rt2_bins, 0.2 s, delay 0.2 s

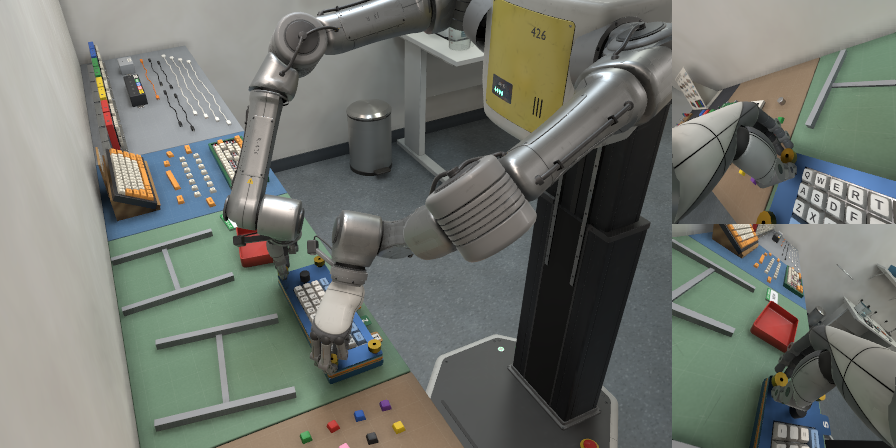R 595 -150 58, 0 -1 -100, -27 -96 0, 20, tips 15 32 134, 26 68 136, 7 69 135, -11 47 60. L 597 136 58, 0 1 -100, -71 -70 -1, 20, tips 15 -31 134, 26 -67 135, 7 -67 136, -11 -46 60. Base. Camera 826 830 854, -29 -77 -57, -92 39 -7

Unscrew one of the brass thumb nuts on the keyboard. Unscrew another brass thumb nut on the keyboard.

0 128 128 132 128 128 70 181 127 125 128 128 132 128 128 131 128 128 127 130 129 128 132 128 128 70 180 128 130 128 128 124 128 128 123 128 128 129 130 128 128 128
